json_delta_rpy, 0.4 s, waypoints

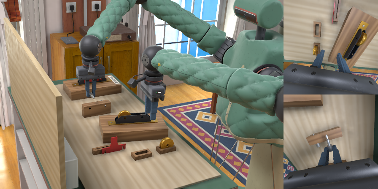R 783 -1 90, 0 0 -100, 98 22 0, 14. L 586 282 132, 1 0 -100, 18 -98 1, 41. Camera 857 1442 740, -18 -89 -41, -98 18 5

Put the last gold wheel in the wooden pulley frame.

{"right": {"position": {"x": -67.4, "y": 62.8, "z": -2.5}, "rotation": {"roll": -0.7, "pitch": 0.0, "yaw": -6.6}, "grip": 0.01}, "left": {"position": {"x": -50.8, "y": 54.1, "z": -31.1}, "rotation": {"roll": 0.2, "pitch": 0.7, "yaw": 5.6}}}
